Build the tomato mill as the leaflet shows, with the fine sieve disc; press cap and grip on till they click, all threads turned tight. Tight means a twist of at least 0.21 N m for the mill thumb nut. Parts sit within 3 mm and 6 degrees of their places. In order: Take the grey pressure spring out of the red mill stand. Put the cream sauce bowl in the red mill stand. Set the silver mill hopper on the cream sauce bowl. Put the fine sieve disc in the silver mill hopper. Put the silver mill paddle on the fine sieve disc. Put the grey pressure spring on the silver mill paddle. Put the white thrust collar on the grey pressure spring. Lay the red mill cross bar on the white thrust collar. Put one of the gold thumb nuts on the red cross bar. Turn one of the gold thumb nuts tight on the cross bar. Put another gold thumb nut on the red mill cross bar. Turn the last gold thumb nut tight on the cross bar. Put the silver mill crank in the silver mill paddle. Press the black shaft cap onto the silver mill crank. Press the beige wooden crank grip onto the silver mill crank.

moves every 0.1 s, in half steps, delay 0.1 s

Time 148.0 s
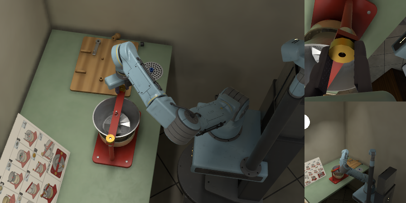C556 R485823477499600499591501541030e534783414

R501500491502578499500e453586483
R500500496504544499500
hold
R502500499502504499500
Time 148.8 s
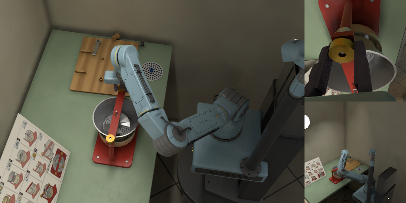C556 R485823475499600499600501495035e526799410

R500500500
R501500502502490499500
R505500507500462500500
R506500511500434500500
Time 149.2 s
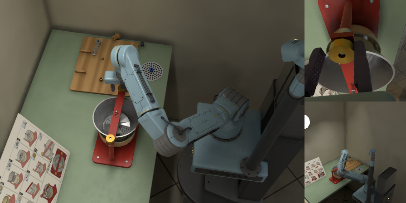C556 R485823476500600500600500502043e526799410

R502500516500412500500
R495500517500398500500
R490498514500396500500
R488498513500396500500
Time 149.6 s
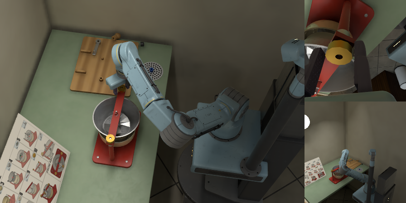C556 R485823479500600500576501565043e531788413

R485500510498394501500
R482500509498394501500
R481500505501394502500
R481498501501394502500
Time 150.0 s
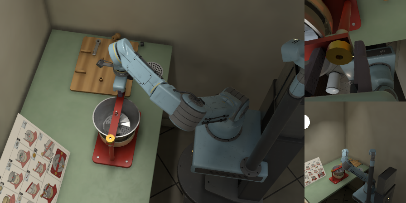C556 R481823481499600499506501600043e538773422

R483498495500394500500
R485500493500398500500
R483500489500394500500
R486498486500394500500
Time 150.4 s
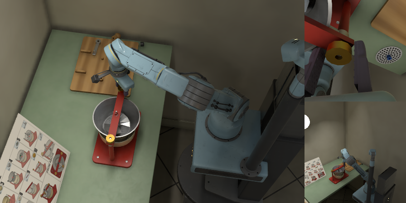C556 R478823480499600499432500573043e544762433

R490498485500396500500e518472542
R494500483500398500500e516476537
R497502482500396500500e516476539
R501500480500394500500e518478538
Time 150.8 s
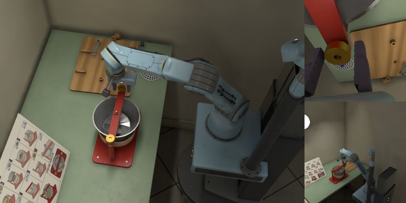C556 R476823477499600499400499502043e548755442

R504500482500394500500e520480535
R507500485500398500500
R511498490500412500500
R511498494500432500493
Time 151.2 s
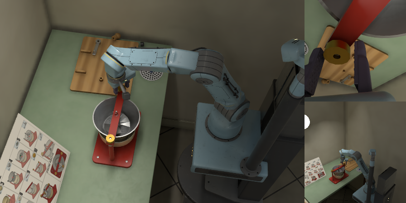C556 R477823473500600499427499431043e552750451

R506500500500462500500
R503500501500490500460
R503500501
hold
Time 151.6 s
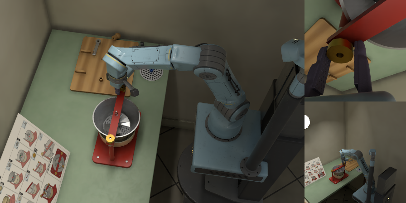C556 R479823473500600499446499416031e554749454

R498500494500500500500
R497500497500510500500
R493500498500540500500
R491500503500572500500
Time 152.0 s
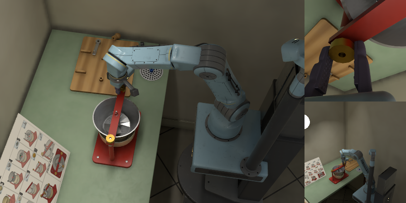C556 R478823474500600499441499420030e554748454

R489500506500596500500e482518462
R491500510500608500500e479522455
R493500511500616500500e479524455
R496500512500614500500e479526455
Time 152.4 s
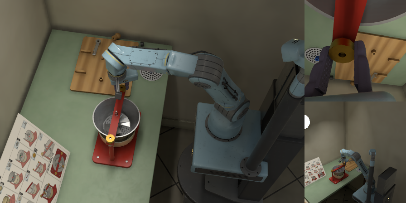C556 R477823476500600499402499479030e551752448

R500500511500616500500e477530451
R502500510500616500500e477534449
R505500509500618500500e475540445
R507500508500616500500e473546444
